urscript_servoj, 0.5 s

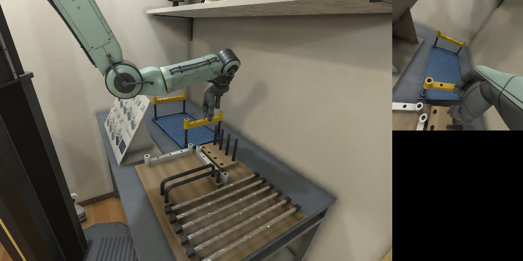R joints -13 17 87 31 -96 -68, 535 214 183, -5 -11 -99, 3 99 -11, 33, tips 19 30 148, 30 82 150, 9 82 150, -13 48 79. Torso joints 801. Base. Camera 365 -568 524, 13 88 -46, 99 -12 5
servoj([-0.2346, 0.2977, 1.5149, 0.5328, -1.6815, -1.1880])
rq_move(182)
set_thumb([0.019, 0.030, 0.148])
set_index([0.030, 0.082, 0.150])
set_middle([0.009, 0.082, 0.150])
set_ring([-0.013, 0.048, 0.079])
set_torso([0.801])
set_base([0.000, 0.000, 0.0000])

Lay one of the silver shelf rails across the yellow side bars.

servoj([-0.1068, 0.2266, 1.6006, 0.4864, -1.6254, -0.9589])
rq_move(199)
set_thumb([0.019, 0.034, 0.148])
set_index([0.030, 0.078, 0.150])
set_middle([0.008, 0.076, 0.149])
